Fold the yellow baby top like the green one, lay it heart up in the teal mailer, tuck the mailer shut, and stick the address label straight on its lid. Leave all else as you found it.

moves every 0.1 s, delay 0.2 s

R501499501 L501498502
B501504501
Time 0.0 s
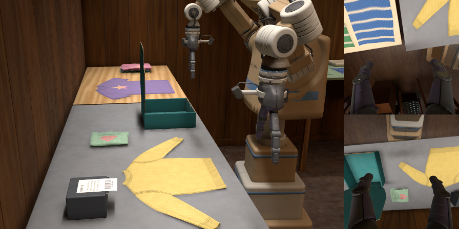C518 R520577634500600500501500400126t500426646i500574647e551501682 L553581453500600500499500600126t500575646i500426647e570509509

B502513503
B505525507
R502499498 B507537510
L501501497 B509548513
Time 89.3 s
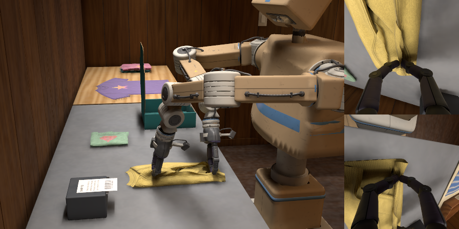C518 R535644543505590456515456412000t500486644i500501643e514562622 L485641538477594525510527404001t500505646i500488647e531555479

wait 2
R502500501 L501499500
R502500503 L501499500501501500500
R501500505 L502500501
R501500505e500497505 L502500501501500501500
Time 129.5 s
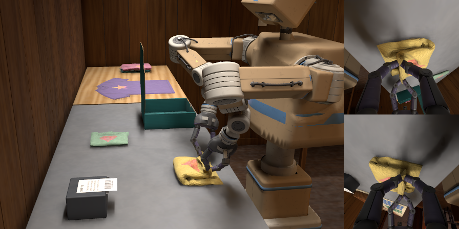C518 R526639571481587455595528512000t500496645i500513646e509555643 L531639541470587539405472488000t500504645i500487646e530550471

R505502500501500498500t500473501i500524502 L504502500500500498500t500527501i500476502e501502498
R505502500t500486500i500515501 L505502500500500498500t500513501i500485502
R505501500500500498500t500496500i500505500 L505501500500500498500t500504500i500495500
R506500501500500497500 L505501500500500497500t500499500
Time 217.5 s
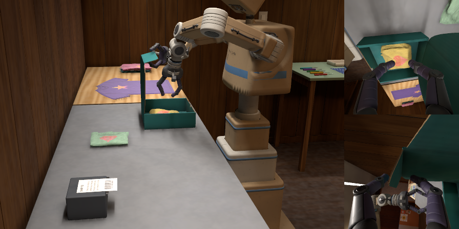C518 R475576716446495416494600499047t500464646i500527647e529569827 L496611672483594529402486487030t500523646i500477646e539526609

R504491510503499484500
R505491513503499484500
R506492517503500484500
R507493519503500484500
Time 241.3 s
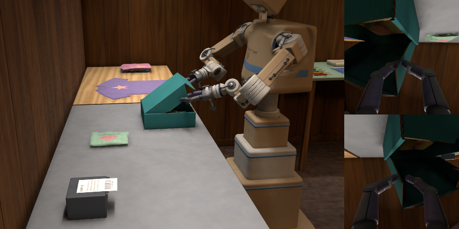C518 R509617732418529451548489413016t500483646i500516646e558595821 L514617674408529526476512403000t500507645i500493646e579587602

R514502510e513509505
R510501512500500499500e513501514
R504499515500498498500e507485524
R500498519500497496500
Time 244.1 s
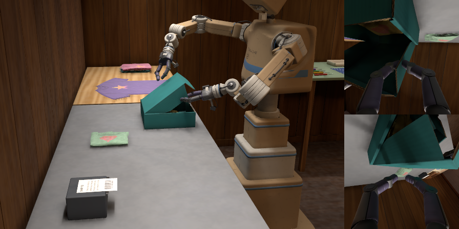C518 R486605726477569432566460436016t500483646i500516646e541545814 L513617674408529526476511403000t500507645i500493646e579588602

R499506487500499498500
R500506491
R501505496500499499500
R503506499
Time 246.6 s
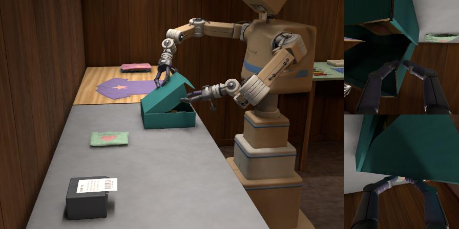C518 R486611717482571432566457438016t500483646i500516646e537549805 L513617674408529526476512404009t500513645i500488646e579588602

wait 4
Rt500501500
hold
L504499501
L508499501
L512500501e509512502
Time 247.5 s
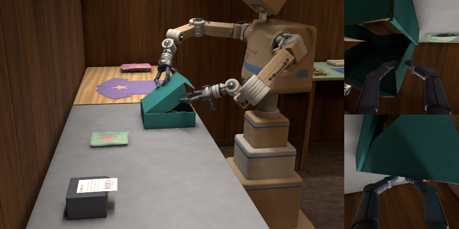C518 R486611717482571432566457438016t500484646i500516646e537549806 L513617674408529526476512404016t500516646i500484646e579588602

L514500501e512516502
L514501500e513514500
R501499500 L515501498500500499500e515513497
L515501496501500498500e518509493
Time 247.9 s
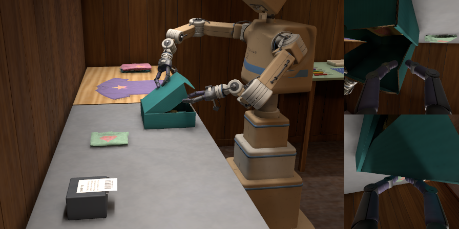C518 R486611717482571432566457438016t500484646i500516646e537549806 L517618674408529526476512404016t500516646i500484646e583592603

Rt500499500 L514501493502500498500e519504488
L511500491503501497500e513491482
L507498490505502494500e506474475
L503497488506502492500
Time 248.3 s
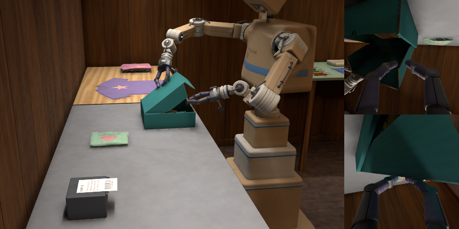C518 R486611717482571432566457438015t500484646i500516646e537549805 L523619672409531527477514404016t500516646i500484646e590597600

L503497487506503491500
L503497489506503490500
L504497491507502490500
Rt500500501 L504495495507502490500
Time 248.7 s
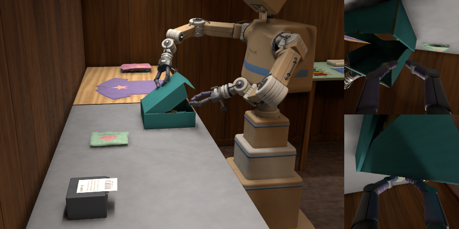C518 R486612717482571432566457438016t500484646i500516646e537549805 L524618667413538532475524406016t500516646i500484646e593583589

R502499501 L504493499507503489500
R502500501 L504490500507503489500
R503501501 L505488501507503488500
R504502501 L505486501507503488500
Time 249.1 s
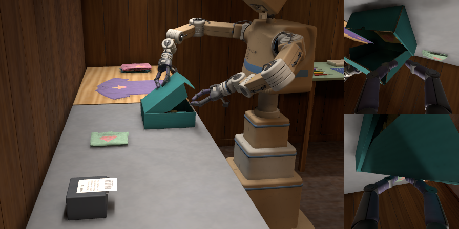C518 R486611717482571432566457438016t500483646i500516646e537549805 L525617665420546539477537410016t500516646i500484646e595567583

L505484501507503488500
R503501501t500499500 L505484502508503488500
R503501501 L505485503508503488500
R503501501 L504487505506502490500
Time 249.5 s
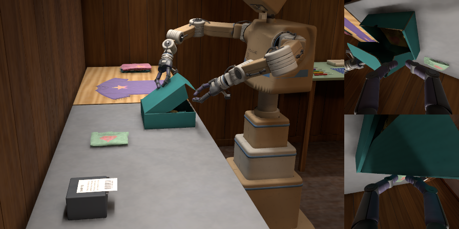C518 R487612717482571432566457438015t500484646i500516646e538549806 L527611665431554548480550415016t500516646i500484646e596554581

R503501501t500499500 L504488510504501493500e492484505
R503502501 L504489516503501495500
L504489522503502496500
R503501501 L504491526503502496500
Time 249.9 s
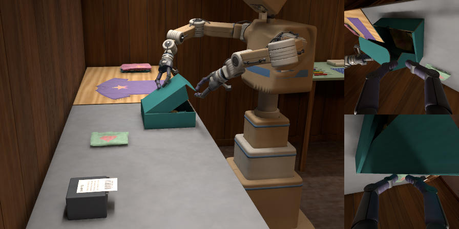C518 R487613717482571432566457438016t500484646i500516646e538550806 L529606667440558555486560421016t500516646i500484646e596547581

R503501501 L503492528503501496500
R503501501 L502494526502500497500
R503501501t500498500 L501496525501500498500
R503501501 L500498524501501499500
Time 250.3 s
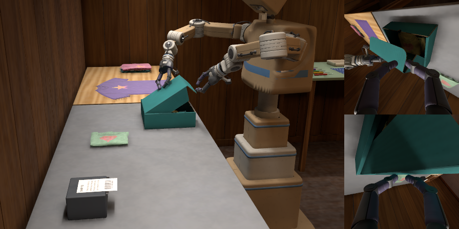C518 R488614718482571432566457438016t500484646i500516646e538550807 L531603678445560559488564424016t500516646i500484646e588543586

R503501501 L500499523
R503501501 L500499521
R503501501 L500499521
Rt500499501 L500498520e483492520
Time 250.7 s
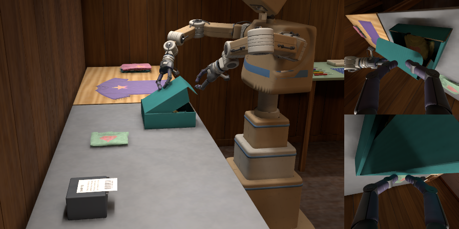C518 R489614718482571432566457438016t500484645i500516646e538551807 L530602686447560560489565425016t500516646i500484646e578540594

L499498520e484493520
L499498518
L500499516
L499499515
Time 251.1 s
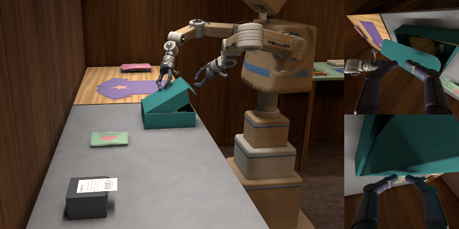C518 R489615718482571432566457438016t500483646i500516646e538551807 L530602697447560560489565425016t500516646i500484646e571538602

L499499514
L498500512
L496502510
L495504509
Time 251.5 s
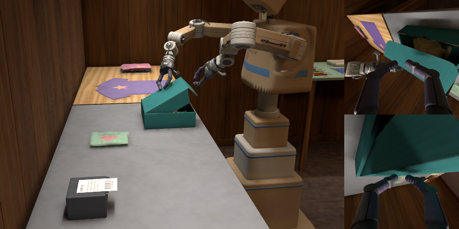C518 R489615718482571432566457438016t500484646i500516646e538551807 L529602703447560560489565425016t500516646i500484646e566537609

Rt500498501 L495504508
L497503506
hold
hold
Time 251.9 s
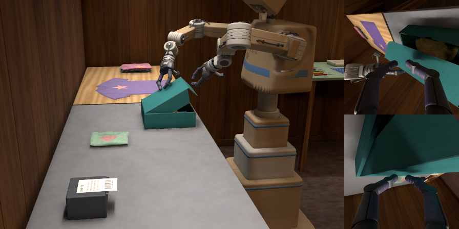C518 R489615718482571432566457438016t500484646i500516646e538551807 L527604707447560560489565425016t500516646i500484646e563538613

hold
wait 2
L500500499
R501500501 L498501499
R501501501 L498502499
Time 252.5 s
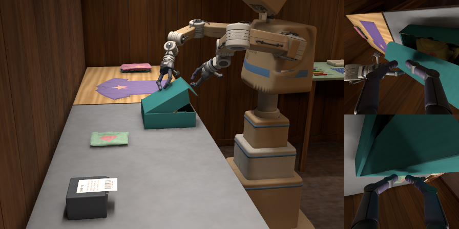C518 R489615718482571432566457438016t500484646i500516646e538551807 L526604708447560560489565425016t500516646i500484646e563539614

R502501501 L499502499500499500500
R502501501 L500504500
R502501501 L500505500
R503502501 L500507500
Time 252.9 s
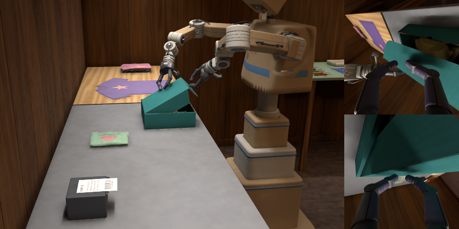C518 R489615718482571432566457438015t500484646i500516646e538551807 L525606707447560560490565425016t500516646i500484646e563540613

R503502501t500497500 L500508500
R503502501 L500508500t500502500
R503502501 L500508500e499507500
R503502500t500498501 L500508500500500500500
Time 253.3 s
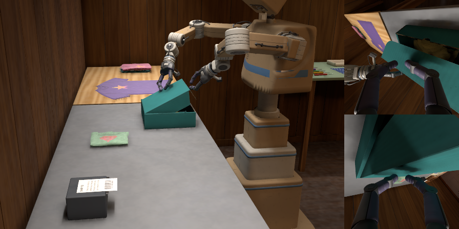C518 R490616718482571432566457438016t500484646i500516646e538552808 L525609707446560559490565425015t500515646i500484646e562544613

R503502500e499497497 L499508500t500503501
R503502500e498498497 L499508500
R503502500 L500507500t500503502
R503502500 L500507500
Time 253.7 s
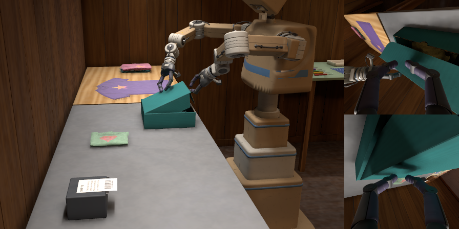C518 R490617718482571432566457438017t500482646i500516646e538552808 L524613707447560559490565425015t500515645i500484646e562547613

R503502500t500501500 L500506500t500503502
R503501500 L500504500
L500504500
R502500500
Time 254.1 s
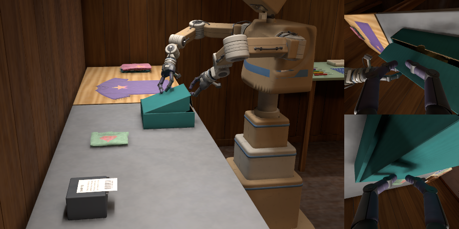C518 R491618718482571432566457438018t500481647i500516646e538552808 L524616707447560559490565425016t500517646i500484646e562550613

Rt500501499
hold
Lt500502500
Rt500501500 L501499500
hold
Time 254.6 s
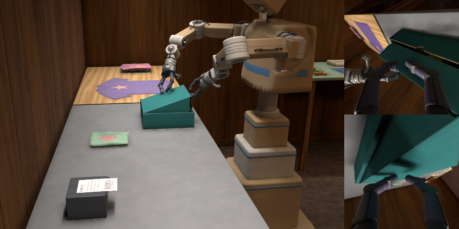C518 R491619718482571432566457438016t500483646i500516646e538552808 L524618707447560559490565425016t500517647i500484646e562551613

hold
hold
hold
hold
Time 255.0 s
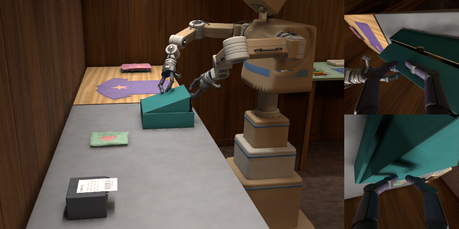C518 R491619718482571432566457438015t500484646i500516646e538552808 L524618707447560559490565425016t500517646i500484646e562551613

hold
hold
Rt500499501
hold
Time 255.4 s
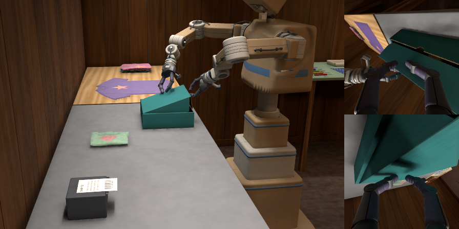C518 R491619718482571432566457438015t500484646i500516646e538552808 L524618707447560559490565425016t500517646i500484646e562551613

hold
R502500500
R502501500t500499500 L500499500
R502502500 L500500500
R503502500 L499500500
R503502500t500498500 L499500500
R503502501 L499500500
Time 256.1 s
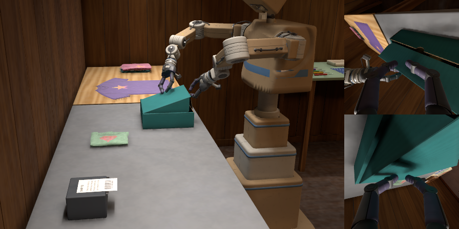C518 R491619718482571432566457438015t500485646i500516646e538553808 L524618707447560559490565425017t500517646i500484646e562551613

R503503501 L499500500t500501500
L499500500
Rt500497501 Lt500500501
hold
